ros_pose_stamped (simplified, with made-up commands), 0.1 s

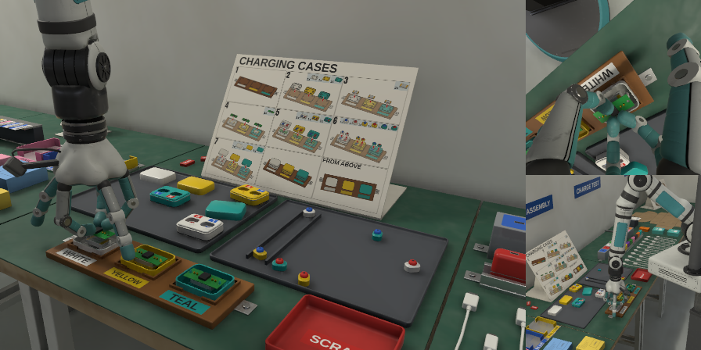R 323 265 38, 0 -1 -100, 93 38 0, 11, tips 0 -13 133, 101 -33 138, 8 11 133, -8 11 133, -102 -33 138. Base. Camera 136 -395 370, 57 74 -35, 79 -61 2
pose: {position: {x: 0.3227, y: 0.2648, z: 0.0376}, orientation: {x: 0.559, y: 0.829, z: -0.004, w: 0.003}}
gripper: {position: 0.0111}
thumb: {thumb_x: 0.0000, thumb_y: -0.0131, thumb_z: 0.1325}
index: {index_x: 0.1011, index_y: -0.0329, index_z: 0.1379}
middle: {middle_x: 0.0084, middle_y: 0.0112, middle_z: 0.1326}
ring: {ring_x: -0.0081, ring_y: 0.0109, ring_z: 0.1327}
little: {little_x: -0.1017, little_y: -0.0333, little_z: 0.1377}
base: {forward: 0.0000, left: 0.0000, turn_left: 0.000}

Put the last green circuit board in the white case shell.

pose: {position: {x: 0.3233, y: 0.2647, z: 0.0377}, orientation: {x: 0.558, y: 0.830, z: -0.003, w: 0.001}}
gripper: {position: 0.0000}
thumb: {thumb_x: 0.0000, thumb_y: -0.0113, thumb_z: 0.1313}
index: {index_x: 0.1007, index_y: -0.0329, index_z: 0.1381}
middle: {middle_x: 0.0072, middle_y: 0.0097, middle_z: 0.1314}
ring: {ring_x: -0.0066, ring_y: 0.0095, ring_z: 0.1315}
little: {little_x: -0.1018, little_y: -0.0334, little_z: 0.1376}
base: {forward: 0.0001, left: 0.0001, turn_left: 0.000}
